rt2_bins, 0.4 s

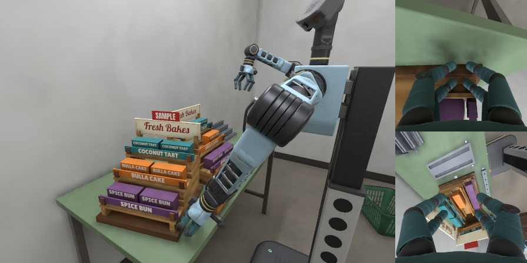R 442 -279 412, 9 23 -97, -93 37 0, 54, tips 18 -35 131, 19 35 131, -19 34 131, -19 -35 131. L 341 456 8, 56 12 -82, -22 98 0, 16, tips 19 16 131, 19 -16 131, -19 -15 131, -19 11 129. Base. Camera 4 895 532, 52 -80 -31, -84 -54 0

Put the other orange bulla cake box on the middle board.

0 128 128 128 128 128 128 132 128 128 128 128 128 128 128 128 128 128 128 128 140 143 128 129 129 114 218 128 128 128 128 128 128 128 128 128 128 131 129 128 128 128
